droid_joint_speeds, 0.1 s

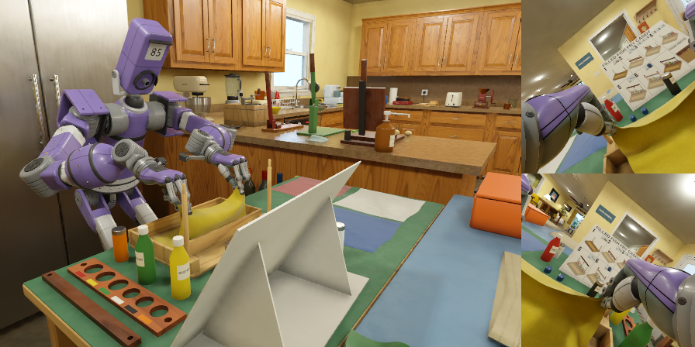R joints 86 46 -42 92 27 -51 39, 720 -268 119, 50 1 -86, 86 0 50, 0, tips 15 40 125, 24 49 125, 7 50 126, -10 43 56. L joints 109 8 -77 77 10 -72 74, 717 -58 119, 50 1 -86, -86 -1 -50, 0, tips 17 -40 126, 20 -51 126, 7 -45 63, -10 -43 55. Torso joints 319. Base. Camera 1345 -767 424, -60 76 -26, 79 62 1

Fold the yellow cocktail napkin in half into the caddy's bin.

[-0.05, 0.09, 0.03, 0.14, 0.02, -0.04, 0.04, 1.00, 0.000, 0.000, 0.000, 0.000, 0.000, 0.000, 0.000, 0.000, 0.000, 0.000, 0.000, 0.000, 0.08, 0.06, -0.15, 0.10, 0.08, -0.04, 0.13, 1.00, 0.000, 0.000, 0.000, 0.000, 0.000, 0.000, 0.000, 0.000, 0.000, 0.000, 0.000, 0.000, 0.002, 0.000, 0.000, 0.00]
